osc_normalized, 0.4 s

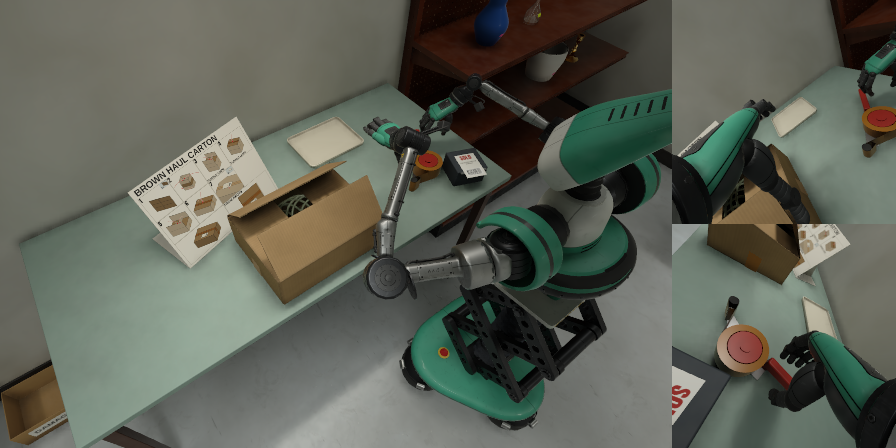R 617 -139 118, 0 1 -100, 38 92 1, 51, tips 15 14 124, 21 80 125, 4 80 125, -13 80 121, -28 83 109. L 499 204 305, 19 -17 -97, -96 16 -21, 96, tips 14 36 107, 21 -130 107, 4 -130 108, -13 -131 104, -30 -124 84. Base. Camera -121 836 1104, 49 -35 -80, -57 -82 1

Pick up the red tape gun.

[0.105, 0.213, -0.187, -0.004, 0.009, 0.324, -0.07, 0.000, 0.000, 0.000, 0.000, 0.000, 0.000, 0.000, 0.000, 0.000, 0.000, 0.000, 0.000, 0.000, 0.000, 0.000, 0.000, 0.000, 0.000, 0.000, 0.000, 0.000, -1.00, 0.000, 0.000, 0.000, 0.000, 0.000, 0.000, 0.000, 0.000, 0.000, 0.000, 0.000, 0.000, 0.000, 0.000, 0.000, 0.000, 0.000, 0.000]
